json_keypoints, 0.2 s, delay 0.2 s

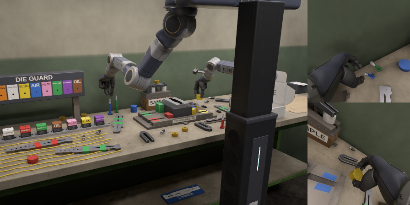R 521 -239 89, 0 0 -100, 99 -14 0, 33, tips 15 23 124, 24 71 126, 6 71 125, -10 42 56, -22 41 51. L 659 301 129, 0 0 -100, -99 -11 0, 26, tips 14 -27 124, 24 -67 125, 6 -67 125, -10 -41 65, -22 -39 59. Base. Camera -849 816 518, 85 -45 -27, -47 -88 1
{"right": {"points": [521.0, -238.6, 208.9, 495.4, -235.1, 88.8, 547.6, -242.5, 89.0], "thumb": [15.2, 23.0, 124.1], "index": [24.0, 70.6, 125.6], "middle": [5.7, 70.9, 125.1], "ring": [-10.3, 41.9, 56.1], "little": [-21.6, 41.0, 51.2]}, "left": {"points": [659.1, 301.0, 248.9, 636.5, 298.3, 128.9, 681.9, 303.2, 128.9], "thumb": [14.4, -26.5, 123.8], "index": [24.0, -67.4, 125.0], "middle": [6.5, -67.1, 125.2], "ring": [-10.0, -40.7, 65.5], "little": [-21.7, -38.9, 59.3]}, "base": [0.0, 0.0, 0.000]}

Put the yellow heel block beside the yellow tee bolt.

{"right": {"points": [438.3, -193.2, 218.4, 420.2, -189.4, 98.3, 457.4, -197.3, 98.5], "thumb": [17.3, 43.5, 119.0], "index": [22.5, 59.8, 123.2], "middle": [5.4, 61.2, 122.0], "ring": [-10.5, 42.1, 55.8], "little": [-21.2, 41.0, 51.2]}, "left": {"points": [658.6, 301.3, 249.1, 635.9, 298.7, 129.1, 681.7, 303.6, 129.1], "thumb": [14.5, -26.3, 123.9], "index": [23.3, -68.3, 124.9], "middle": [6.5, -67.9, 125.4], "ring": [-10.0, -40.7, 65.1], "little": [-21.5, -38.8, 59.3]}, "base": [0.1, 0.0, 0.000]}
